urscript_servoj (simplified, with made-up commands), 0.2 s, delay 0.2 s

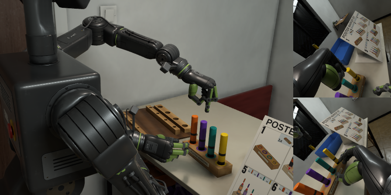R joints 30 -6 -77 89 128 115 -15, 460 31 876, 96 8 -28, 8 -100 0, 33, tips 15 23 124, 24 70 125, 6 71 125, -10 40 66, -22 39 59. L joints 107 33 -110 98 92 -26 18, 533 -3 1004, 11 -24 -96, -59 76 -26, 0, tips 21 -44 80, 17 -47 124, 6 -43 74, -10 -41 66, -22 -39 60. Torso joints 392. Base. Camera -148 -699 1405, 50 79 -36, 85 -53 2
right: servoj([0.5273, -0.1034, -1.3361, 1.5476, 2.2329, 2.0137, -0.2672])
right: rq_move(168)
right: set_thumb([0.015, 0.023, 0.124])
right: set_index([0.024, 0.070, 0.125])
right: set_middle([0.006, 0.071, 0.125])
right: set_ring([-0.010, 0.040, 0.066])
right: set_little([-0.022, 0.039, 0.059])
left: servoj([1.8694, 0.5700, -1.9252, 1.7170, 1.6087, -0.4532, 0.3124])
left: rq_move(255)
left: set_thumb([0.021, -0.044, 0.080])
left: set_index([0.017, -0.047, 0.124])
left: set_middle([0.006, -0.043, 0.074])
left: set_ring([-0.010, -0.041, 0.066])
left: set_little([-0.022, -0.039, 0.060])
set_torso([0.392])
set_base([0.000, 0.000, 0.0000])

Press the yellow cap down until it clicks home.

right: servoj([0.5122, -0.1049, -1.3257, 1.5575, 2.2087, 2.0106, -0.2810])
right: set_index([0.024, 0.071, 0.125])
right: set_ring([-0.010, 0.040, 0.065])
right: set_little([-0.022, 0.039, 0.060])
left: servoj([1.9060, 0.6266, -1.9308, 1.8072, 1.5775, -0.4704, 0.3643])
left: set_index([0.017, -0.048, 0.125])
left: set_ring([-0.010, -0.040, 0.067])
left: set_little([-0.022, -0.038, 0.061])
set_base([0.000, 0.000, -0.0001])
